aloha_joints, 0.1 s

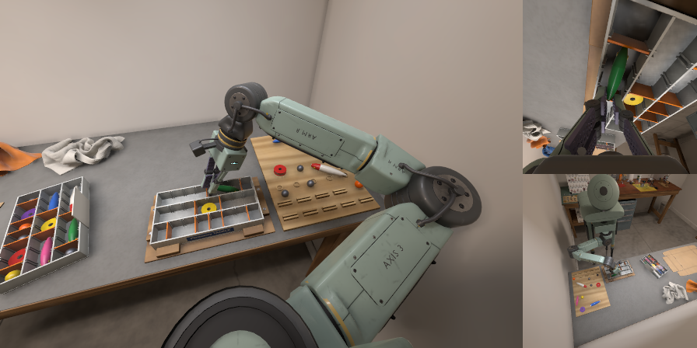R joints 74 95 -71 123 -59 82 -54, 601 25 860, 0 44 -90, -96 -25 -12, 9. Torso joints 531. Base. Head -14 46. Camera 234 -20 1262, 67 -17 -72, -24 -97 0
[1.292, 1.662, -1.243, 2.146, -1.034, 1.433, -0.944, 0.07, 0.531, 0.000, 0.000, 0.000, -0.245, 0.803]

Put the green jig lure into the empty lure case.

[1.298, 1.645, -1.246, 2.140, -1.029, 1.431, -0.957, 0.05, 0.531, 0.000, 0.000, 0.000, -0.244, 0.803]
